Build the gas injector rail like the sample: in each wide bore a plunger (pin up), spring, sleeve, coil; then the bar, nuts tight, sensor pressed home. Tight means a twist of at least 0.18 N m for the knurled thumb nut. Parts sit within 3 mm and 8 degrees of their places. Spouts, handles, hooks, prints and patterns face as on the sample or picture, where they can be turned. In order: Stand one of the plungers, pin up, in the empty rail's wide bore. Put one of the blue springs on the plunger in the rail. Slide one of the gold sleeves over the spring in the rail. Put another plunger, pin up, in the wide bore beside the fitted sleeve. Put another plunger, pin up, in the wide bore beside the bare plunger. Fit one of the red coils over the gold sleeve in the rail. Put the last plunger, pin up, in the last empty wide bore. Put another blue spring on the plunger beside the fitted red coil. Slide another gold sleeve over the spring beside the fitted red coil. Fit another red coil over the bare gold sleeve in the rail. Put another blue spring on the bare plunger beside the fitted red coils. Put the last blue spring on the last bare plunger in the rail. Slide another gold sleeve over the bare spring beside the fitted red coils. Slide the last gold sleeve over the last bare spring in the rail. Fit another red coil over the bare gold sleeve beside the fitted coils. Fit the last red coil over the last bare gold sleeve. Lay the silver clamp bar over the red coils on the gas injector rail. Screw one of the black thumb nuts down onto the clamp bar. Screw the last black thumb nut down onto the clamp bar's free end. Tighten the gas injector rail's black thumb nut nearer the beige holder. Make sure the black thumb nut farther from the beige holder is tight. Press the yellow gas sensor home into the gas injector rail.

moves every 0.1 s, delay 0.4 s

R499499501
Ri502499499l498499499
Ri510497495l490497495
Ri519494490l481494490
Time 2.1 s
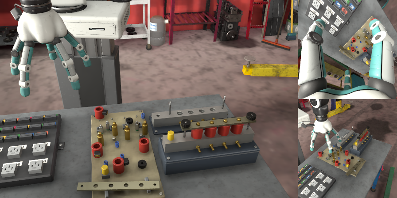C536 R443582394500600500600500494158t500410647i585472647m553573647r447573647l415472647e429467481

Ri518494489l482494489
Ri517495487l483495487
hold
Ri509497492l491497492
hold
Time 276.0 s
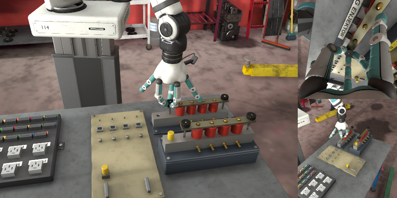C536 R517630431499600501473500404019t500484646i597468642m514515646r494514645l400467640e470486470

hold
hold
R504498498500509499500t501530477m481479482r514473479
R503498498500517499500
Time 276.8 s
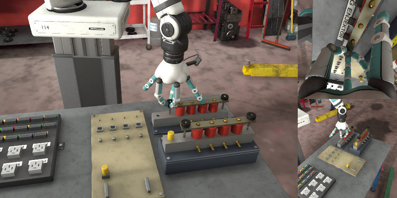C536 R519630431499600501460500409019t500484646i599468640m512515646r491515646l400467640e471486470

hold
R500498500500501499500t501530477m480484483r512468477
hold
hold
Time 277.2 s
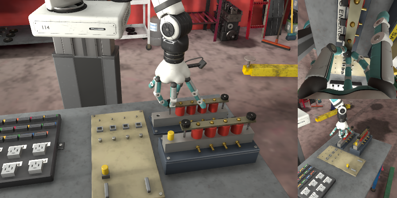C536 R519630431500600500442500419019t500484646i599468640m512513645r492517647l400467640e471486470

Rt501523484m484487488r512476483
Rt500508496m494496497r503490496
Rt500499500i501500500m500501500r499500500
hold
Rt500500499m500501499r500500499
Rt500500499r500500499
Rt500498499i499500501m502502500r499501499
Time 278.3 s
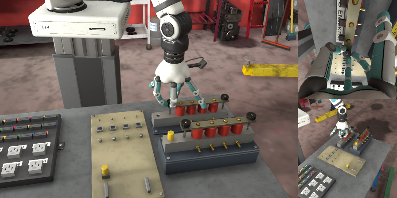C536 R519630431500600500441500419024t500481646i600468640m513514645r491519647l400467640e470486470

Ri507498493
Ri506498495
Ri506498494l491497492
R499497501
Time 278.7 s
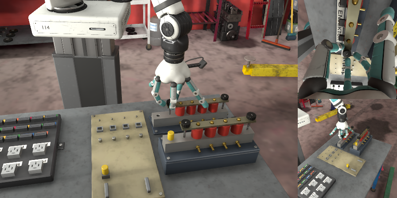C536 R519630431500600500441500419037t500473646i605466636m516520646r485522646l397466637e470486470

R499494501
R500490501m499500500r500499500l497499497
R503481501500499500500t500502500m499499500r501498500l499500499
R510472502500498500500t500509496i498501502m495494497r505492496l502501501
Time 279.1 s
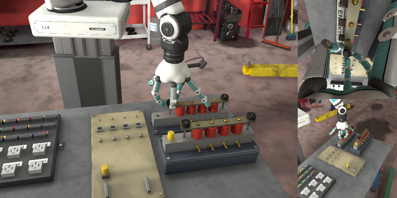C536 R519629431500600500441500419037t500473646i611464630m516521646r485522646l392465633e470486470

R525470505500496500500t500501500i501500500m500500501r500499500l499500499
R541476509500495500500t500505498i499500501m497496498r503495498l499500499
R553486511500493500500t500496503i501500500m502503502r498503502l496499496
R559494511500492500500t500497502
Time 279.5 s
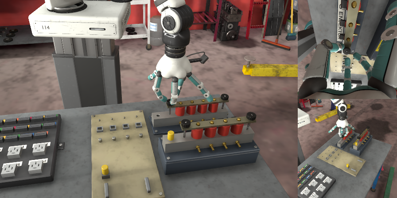C536 R520624431500600500442500419035t500474646i612463629m515520646r485521646l389464631e469484472

R560499511500491500500
R557500510500492500500
R546505509500493499500
R532511507500495499500
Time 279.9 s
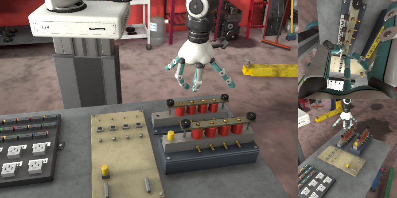C536 R539615434500600500449500414030t500477646i612463630m514518646r487518645l391465633e472484476

R517520504
R506525502500499499500
R500521500
R499511500
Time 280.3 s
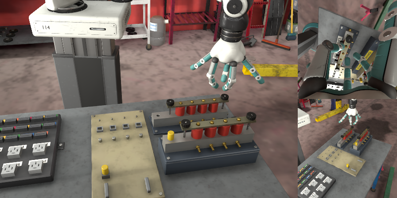C536 R562617438499600500459500409034t500475647i613463629m515520647r486520646l391465633e485495476

R498504501
hold
R499499500
hold
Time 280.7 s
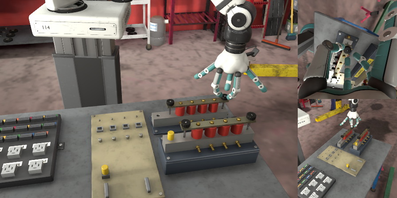C536 R565626439500600500461500408034t500475647i613463629m515520647r486520646l391465633e490502475

hold
R498502501
R497505502t500502500m499498500r501499500
R497505501t500505500m497496500r503496500
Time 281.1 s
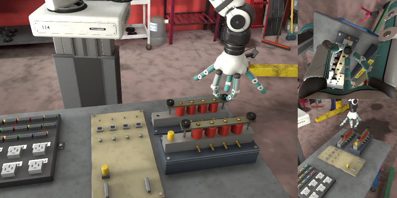C536 R565627439500600500461500408034t500475647i613463629m515520647r486520646l391465633e491503475

R498503501m496496500
R498502501t500505500m496495500r503496500
R499501501t500505500m496495500r503496500
Rt500501500m500499499r503496500
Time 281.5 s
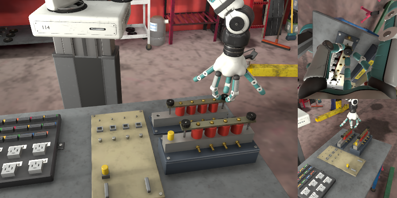C536 R564629439500600500461500408033t500476647i613463629m515520647r486520647l391465633e491503475

Rt500499500r503496500
Rt500507496m496493496r503496497l497499497
Rt500519489i496501504m489484491r508488491l499499499
Rt500525485i494502505m485480487r512483487l503501502
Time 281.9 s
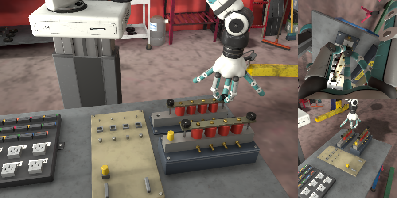C536 R564629439500600500461500408022t500481647i613463629m511516648r489515647l391465633e491504475

Ri494502505l505502504
R499499501500501500500i494502505m487480487l506502505
R499499500500508500500i494502505l503501502
R500499500500515500500i494502505l501500501
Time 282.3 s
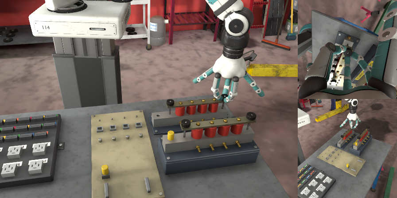C536 R564630439500600500461500408019t500482646i611464631m510515647r491513646l391465633e491504475

R502499500500518500500i494502504
R503499499500518500500t500526483m484479484r512482486l503501502
R503499499500515499500t500529480m481477481r513479483l502501501
R503499498500512499500t500531477i496501502m479476479r513476481
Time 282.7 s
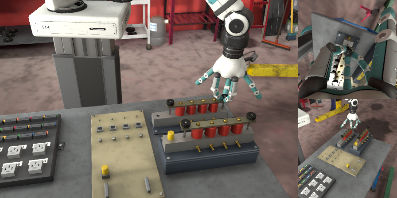C536 R564630439500600500454500411018t500482646i604466637m511515647r491513646l399467639e491504475

Ri495502503r513474480l502501501
Ri495502503m481478480r515474479l504501502
R501498500i495501502r515473479l505501503
hold
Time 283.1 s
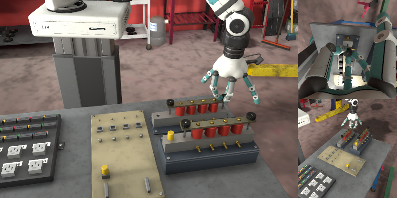C536 R565630439500600500435500424019t500483646i598468641m511513647r492515646l402468641e492505474

Rt500524484i499500501m485483486r511479485
R499499501t500509496i502500500m495494496r504492496l499500499
R498499501t500499500i502500499m501500500r501500500l498500499
R498499501r500501500
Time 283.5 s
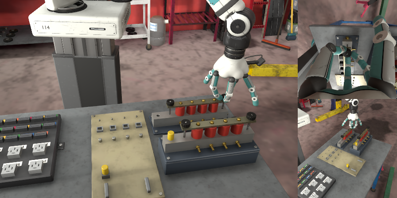C536 R565630439500600501432500427018t500483646i592470644m510513647r491515646l405469643e492505474

R498499501t500500499m500500499
R497499502500495500500t500500499m500501499r499500499
R497499502500489500500t500498499m501502499r498502499
R496499502500484500500t500495500i507498496m503506500r496504500l494498496
R496499502500483500500t500494500i512496493r496503500l490497493
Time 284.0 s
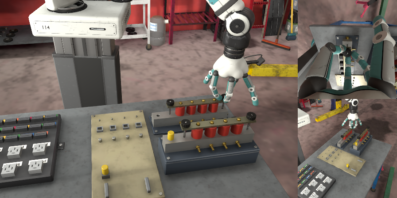C536 R565630439500600500432500427022t500481647i593470644m512514647r491517647l405469642e492505474

R497499502500489500500t500497501i514495490m501504500l490496492
Ri510496492m500501500r497501501l490496492
Rt500501500i507498494l492497493
Rt500502500i507498494m499499500r498500501l494498495
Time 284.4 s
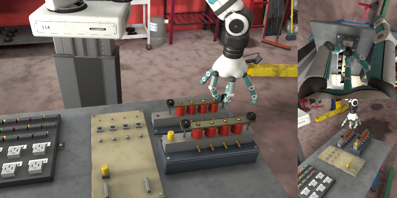C536 R564630439500600500443500418028t500478646i595470642m514517647r489519646l403469642e491504475

Rt500505500m497496500r501497501
Rt500505500i503499497m497496500r501497501
Rt500505500m497496500r502496501
Rt500505500m499500500r503495500
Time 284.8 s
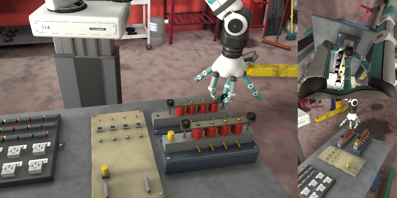C536 R564630440500600501451500413033t500475647i607465635m515520647r488519646l391464632e491504475

Rt500501500r503495500
Rm500500499r504495499
Rr504495499
Rt500508497m496494497r504495497
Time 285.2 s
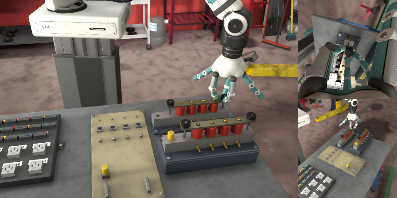C536 R563630439500600501451500413025t500480647i611464631m513517647r488516647l387463629e491504475

Rt500520489i499500501m489485491r509487490l503501502
Rt500525484i495501504m486481488r512483486l506502505
Ri493502506m487482488l506502505
R500498500t500525483i493502505m486479486r513483486l506502505
Rt500527480i494502505m486477483r514481483l506502505
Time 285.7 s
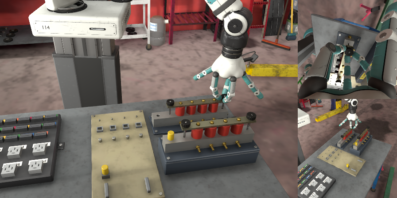C536 R563630440500600501451500413021t500481647i611464631m513518647r492512647l387463629e491504475

Rt500529478i495502504m485474481r516480481l506502504
Ri495502504m486474481l506502504
R502497499499500499500i498501501r515482484l506502504
Rr514483484l507502504
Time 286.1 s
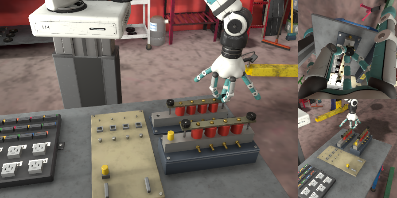C536 R563630440500600501451500413016t500484646i606466636m510517646r493509646l393465634e491504475

Rm487473481l507502504
hold
R505497497500501499500m488473480l505502502
R507497496500502499500
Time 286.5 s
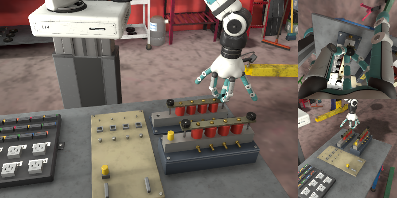C536 R563630440499600501451500413013t500486645i599468641m509517646r494507644l401468640e491504475

R509497495499504499500
R511497494499505499500m486476482r515481482
R512497493499505498500
R512496492499505497500
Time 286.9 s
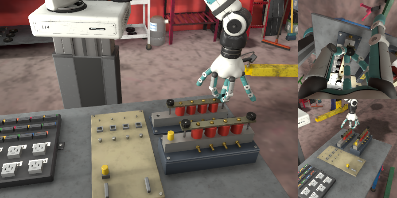C536 R563630440499600501451500413013t500486645i595469643m509517646r493507644l409470644e491504475

R512496492
hold
hold
R509496493t500515491i503499498m495487493r509490492
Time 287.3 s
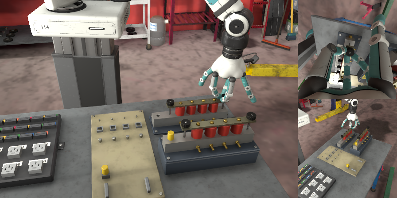C536 R563630440498600501446500416013t500486645i595469643m506518645r493508644l411471645e492506474

R506496495t500501500i501500500m500499500r500499500
R505495496t500499500m501500500r499500500
R503494497m501500499r501500499
R500494499t500501498r503499498
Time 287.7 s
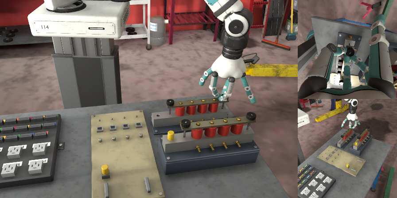C536 R563630440498600501445500417012t500486645i595469643m503517644r493508644l411471645e492506474

R499494500t500501498m502499500r504500498l498500499
R500494499t500497499i504498497m506502501r502504498l494498497
R500494499t500493500i510496493m510506502r498510499l486495492
R500493500t500492501i512496491m510504502r497511499l484495491
